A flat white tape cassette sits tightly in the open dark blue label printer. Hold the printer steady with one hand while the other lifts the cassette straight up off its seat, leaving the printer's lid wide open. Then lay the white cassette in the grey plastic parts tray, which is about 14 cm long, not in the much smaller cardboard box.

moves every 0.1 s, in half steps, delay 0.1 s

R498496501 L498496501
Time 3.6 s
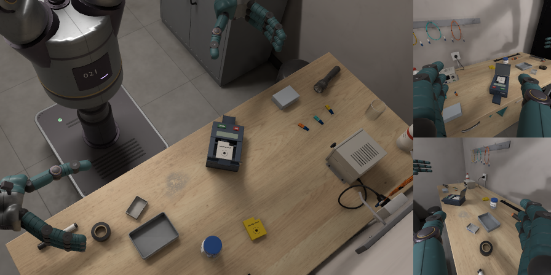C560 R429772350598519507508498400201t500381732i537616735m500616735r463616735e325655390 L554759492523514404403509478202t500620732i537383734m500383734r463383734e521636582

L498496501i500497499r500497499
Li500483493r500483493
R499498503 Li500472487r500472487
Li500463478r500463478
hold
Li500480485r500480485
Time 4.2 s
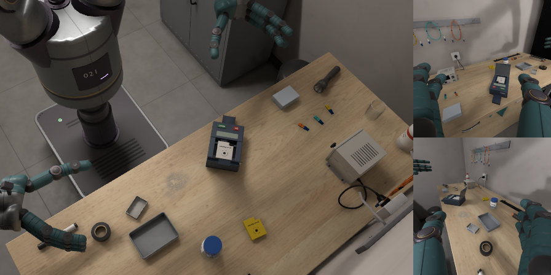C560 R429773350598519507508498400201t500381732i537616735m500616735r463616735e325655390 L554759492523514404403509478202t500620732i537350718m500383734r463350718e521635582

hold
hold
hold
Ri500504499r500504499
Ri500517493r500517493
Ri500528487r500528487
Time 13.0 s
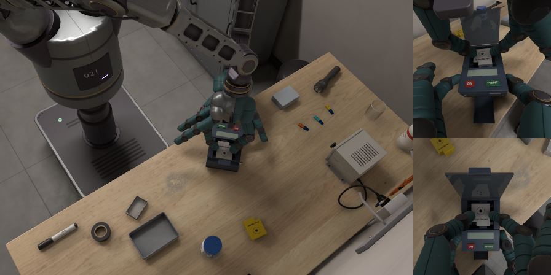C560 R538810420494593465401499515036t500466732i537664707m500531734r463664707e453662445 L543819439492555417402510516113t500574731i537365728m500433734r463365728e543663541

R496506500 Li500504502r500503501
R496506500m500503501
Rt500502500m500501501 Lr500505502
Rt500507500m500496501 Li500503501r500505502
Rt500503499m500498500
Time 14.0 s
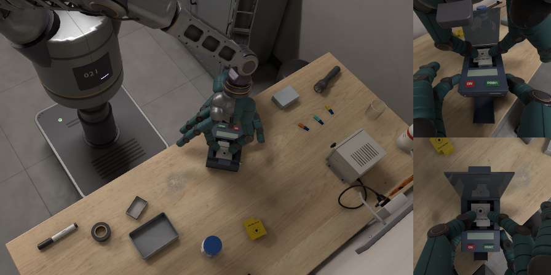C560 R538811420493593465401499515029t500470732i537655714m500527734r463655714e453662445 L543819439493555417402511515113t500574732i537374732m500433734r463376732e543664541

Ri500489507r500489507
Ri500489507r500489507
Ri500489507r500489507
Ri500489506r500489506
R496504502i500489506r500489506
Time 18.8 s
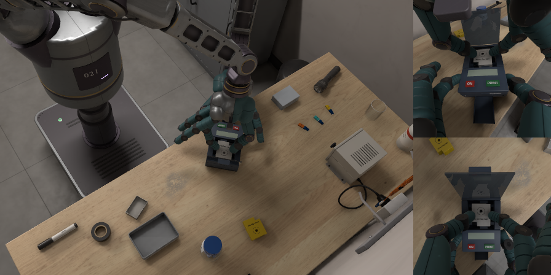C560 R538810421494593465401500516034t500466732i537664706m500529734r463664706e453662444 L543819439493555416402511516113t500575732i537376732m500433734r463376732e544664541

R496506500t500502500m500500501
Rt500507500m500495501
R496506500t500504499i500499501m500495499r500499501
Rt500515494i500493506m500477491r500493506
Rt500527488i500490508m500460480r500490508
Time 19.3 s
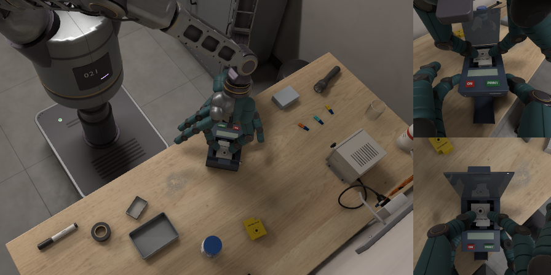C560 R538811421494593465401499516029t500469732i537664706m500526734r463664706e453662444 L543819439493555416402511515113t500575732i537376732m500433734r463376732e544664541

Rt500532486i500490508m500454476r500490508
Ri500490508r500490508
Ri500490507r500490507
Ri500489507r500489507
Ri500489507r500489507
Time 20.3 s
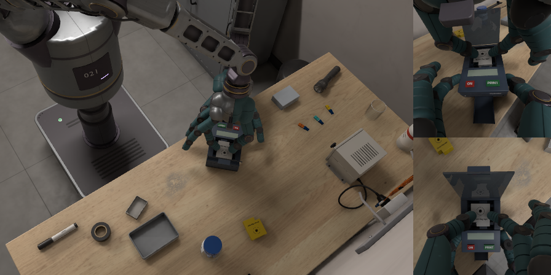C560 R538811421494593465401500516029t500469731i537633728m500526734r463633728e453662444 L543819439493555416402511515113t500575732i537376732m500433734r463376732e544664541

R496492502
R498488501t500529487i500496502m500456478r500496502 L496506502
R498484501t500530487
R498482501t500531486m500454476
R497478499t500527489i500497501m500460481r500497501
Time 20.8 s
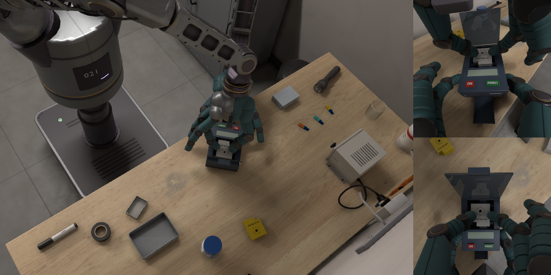C560 R538809421494593465401500516029t500469731i537624732m500526734r463624732e452661444 L543819439493555416402511515113t500575732i537376732m500433734r463376732e544664541

R497472499t500522491i500491503m500467485r500491503
R497470499t500517493i500490504m500474489r500490504
R498470501t500513495i500496502m500480492r500496502
R496474502i500503499r500503499
R496482502i500506497r500506497
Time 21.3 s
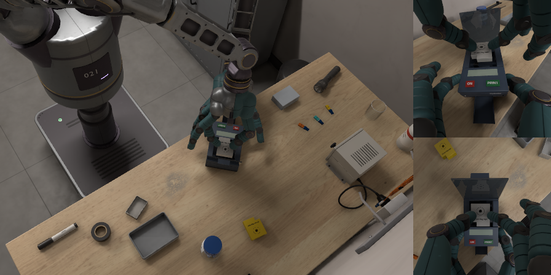C560 R538803421495594465401500515029t500469731i537615736m500526734r463615736e450657444 L543819439493554416402511516113t500575732i537376732m500433734r463376732e544664541

Ri500506497r500506497
hold
hold
Ri500502499r500502499
R497494499 Lt500471497m500545492
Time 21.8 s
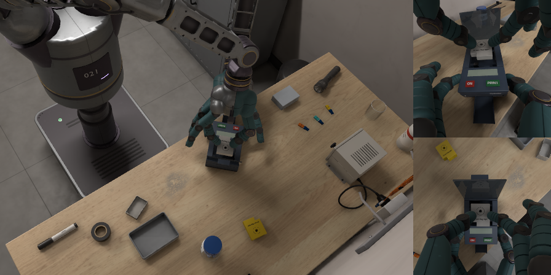C560 R538801421494594465401500516029t500469731i537622733m500526734r463622733e450657444 L543819439493554416402511516113t500575732i537376732m500433734r463376732e544664541

R496482500 L496502502t500490500m500516499
R494466501 L496498500t500501500m500500501
R487444499 L496496500t500501500m500499500
R474430496 Lt500501500m500499500
R460422485500496500500t500515495i500501500m500477491r500501500 L498486505t500502501m500499500
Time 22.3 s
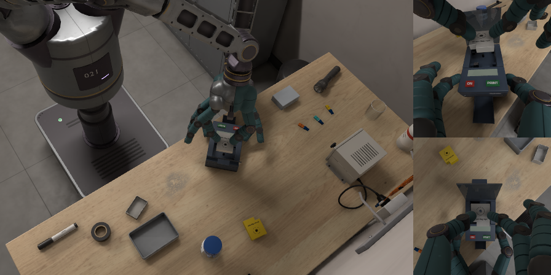C560 R536793420495593465401500515029t500469731i537623732m500526734r463623732e447652444 L543819439493555417402511516118t500577732i537376732m500431734r463376732e543663541

R449422472501490502500 L499474512t500508501i500493497m500494500r500493497
R438432457501486502500t500518493m500472488e439446474 L502460519t500521501i500478488m500481500r500479489
R432446445501482502500t500522491m500468485 L503452523t500523500i500474485m500477500r500478488
R432464434501478502500t500525490m500463483 L509446531t500517499i500475484m500483500r500478486
R432480425501478502500t500528488m500458479 L513442534t500507499i500482487m500493500r500480486
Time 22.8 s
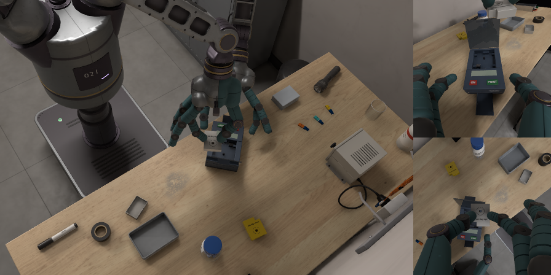C560 R522776410501593464400501501029t500469731i537624732m500526734r463624732e429635438 L544811443493555417402511515158t500597733i537354720m500411735r463356722e540656544

R432494420499478503500t500531486m500454476 L516440537t500501499i500487490r500484488
R434502420500478504500 L517442538t500498500i500492493r500490492
R436510419502478504500 L519446538t500496500
R439518420501478502500 L518452536t500496500i500498498r500498498
R442526418500478500500 L515462529t500496500
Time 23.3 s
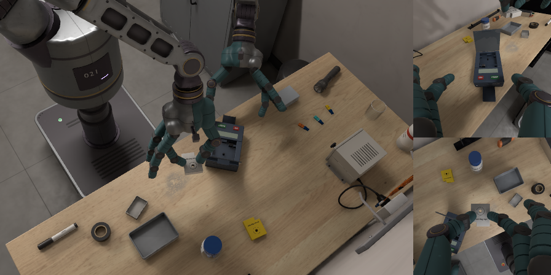C560 R505777388507593465402500479029t500469731i537624732m500526734r463624732e410629425 L549796454493556417402511515163t500599732i537337708m500407735r463337708e532642552

R445530419500478500500 L512470523i500499499
R445534419500478500500 L509478516r500497497
R448538420500478500500 L504486509
R448542422500478500500e466524458 L500492504
R449546424499478498500e469528459 Lr500496496
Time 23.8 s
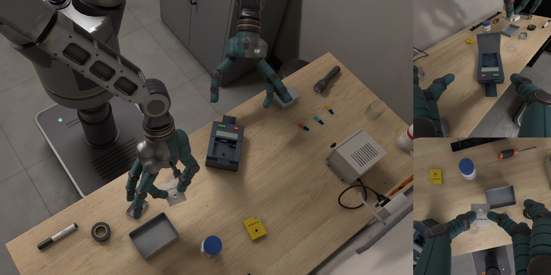C560 R492787366515594468410499457029t500469731i537624732m500526734r463624732e396632412 L552791458493555417402510515160t500596732i537336706m500407735r463339709e528637555

R452548425497480499500e471536454
R455552428498484501500e475544452
R463554435499490498500e485546456
R469554444499496498500e496544465 L498496501
R478542464
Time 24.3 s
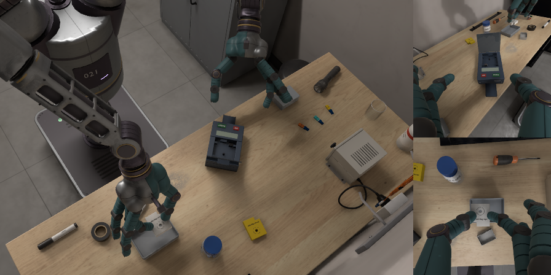C560 R481802347520594471418500443029t500469731i537624732m500526734r463624732e388641400 L552791458493555417402510516160t500596732i537336706m500407735r463339710e528637555

R488528481
R495516493
R497506499
R498500501
Rt500527489i500497501m500460481r500497501 L496496500
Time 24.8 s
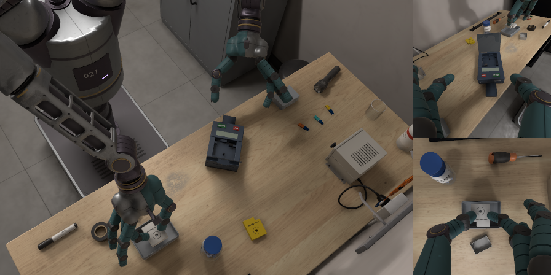C560 R479809343520594471418500443029t500469731i537624732m500526734r463624732e388647397 L552791459493555417402510516160t500596732i537336706m500407735r463339710e528637555

Rt500522491i500491504m500467485r500491504
Rt500517493i500489504m500474489r500489504
R496498502t500513495i500495502m500480492r500495502
R495504502499498498500i500503499r500503499
R492512506i500507498r500507498
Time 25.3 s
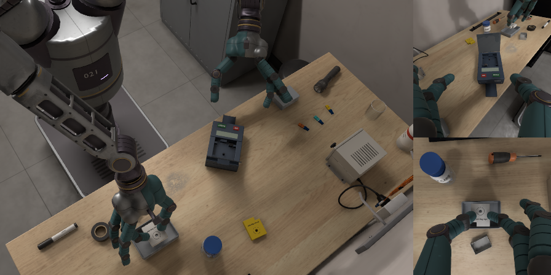C560 R479809343520593470418500443029t500469731i537615736m500526734r463615735e389647397 L552791459493555417402510516160t500596732i537336706m500407735r463339710e528637555

R492524506
R493534505i500504498r500504498
R495534502
R498526501t500515495i500502499m500477491r500502499
R498514501t500518493i500502499m500472488r500502499
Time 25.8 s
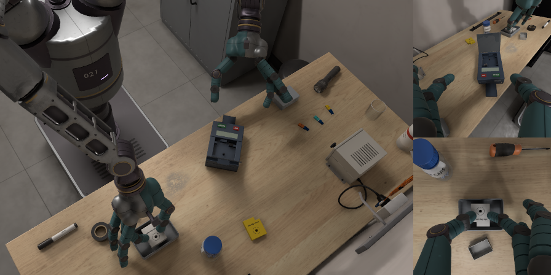C560 R478818343521593471418500443029t500469731i537622733m500526734r463623733e392650396 L552791458493555417402510516160t500596732i537336706m500407735r463339710e528637555

R496508502i500500501m500473488r500500501
Rt500514495i500499501m500478491r500499501
Rt500513495i500499500m500480492r500499500
hold
Ri500501499r500501499
Ri500502499r500502499
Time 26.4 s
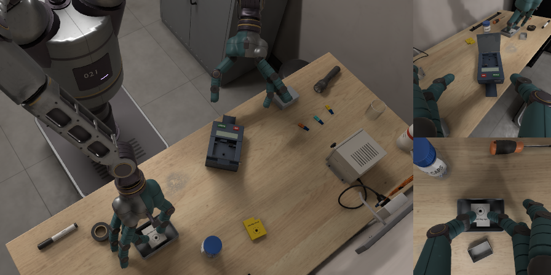C560 R478820343521593470418500443029t500469731i537622733m500526734r463622733e393651396 L552791459493555417402510516160t500596732i537336706m500407735r463339710e528637555

Rt500509497i500512495m500486495r500512495
R496492502t500502500i500527485m500497499r500527485
R496490502t500497501i500536477m500505501r500536477
R498488501t500496501i500529479m500506501r500529479
R498480501t500496501m500507501
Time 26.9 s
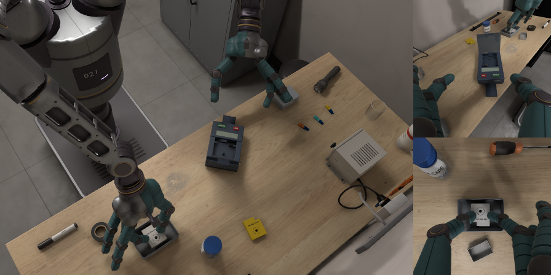C560 R478819343521593470418500443031t500468732i537654715m500528734r463654715e393651396 L552791459493555417402510516160t500596732i537336706m500407735r463339710e528637555

R496468502t500497500
R493454505500498500500t500493500m500507500
R490440507t500488500m500511500
R488428512t500484500m500515500
R484424518t500484500m500515500
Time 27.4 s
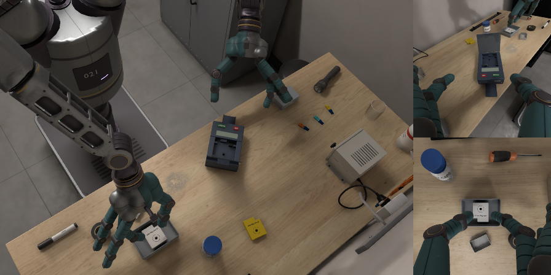C560 R477807344521593470418500442053t500458732i537664706m500540735r463664706e388645398 L552791459493555417402510516160t500596732i537336706m500407735r463339710e528637555

R479428522
R475438524
R477452521
R480462520
R485476515
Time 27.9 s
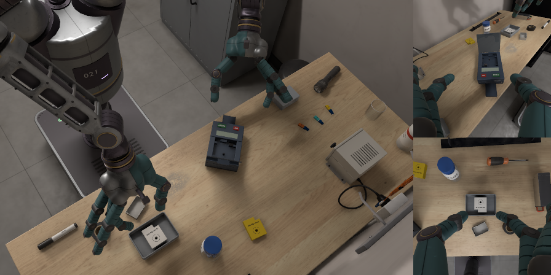C560 R472791350522593470418500442079t500445732i537664706m500552735r463664706e378633404 L552790459493555417402510516160t500596732i537336706m500407735r463339710e528637555

R489484509
hold
R495496502
hold
hold
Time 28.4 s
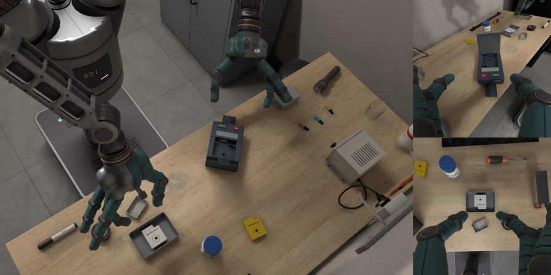C560 R471788352521593470418500442079t500445732i537664706m500552735r463664706e375630406 L552791458493555417402510516160t500596732i537336706m500407735r463339710e528637555

R498496501
hold
hold
hold
hold
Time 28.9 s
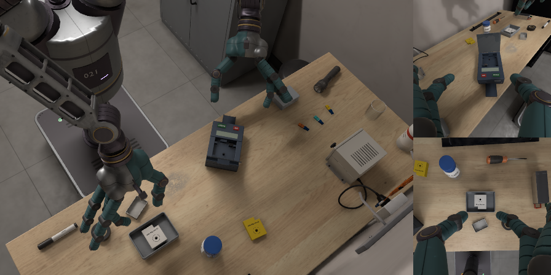C560 R471788352521593470418500442079t500445732i537664706m500552735r463664706e375630406 L552791459493555417402510516160t500596732i537336706m500407735r463339710e528637555

hold
hold
hold
hold
hold
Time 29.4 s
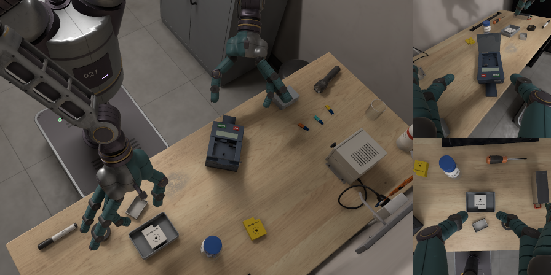C560 R471788352521593470418500442079t500445732i537664706m500552735r463664706e375630406 L552791459493555417402510516160t500596732i537336706m500407735r463339710e528637555

done
